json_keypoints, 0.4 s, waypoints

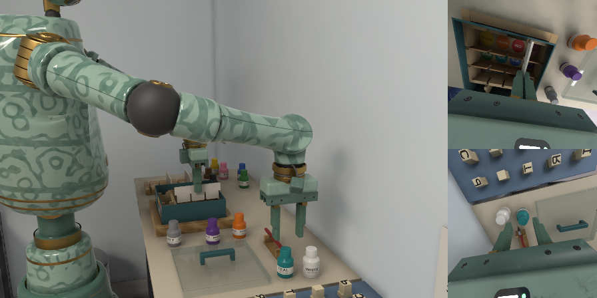R 517 -415 907, -1 -1 -100, -100 0 1, 42. L 391 -64 905, 1 0 -100, -1 -100 0, 2. Base. Camera 181 -1192 1299, 24 94 -24, 97 -25 -2
{"right": {"points": [517.5, -414.8, 1027.1, 547.7, -415.5, 906.8, 485.7, -415.4, 907.3]}, "left": {"points": [390.1, -64.3, 1025.0, 391.0, -75.1, 905.0, 391.1, -53.3, 905.0]}, "base": [0.0, 0.0, 0.000]}

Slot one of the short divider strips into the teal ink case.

{"right": {"points": [516.7, -415.6, 1027.8, 548.3, -415.2, 908.0, 486.3, -415.1, 907.7]}, "left": {"points": [389.8, -64.5, 1018.6, 390.7, -74.4, 898.6, 390.8, -54.3, 898.6]}, "base": [0.0, -0.4, 0.000]}
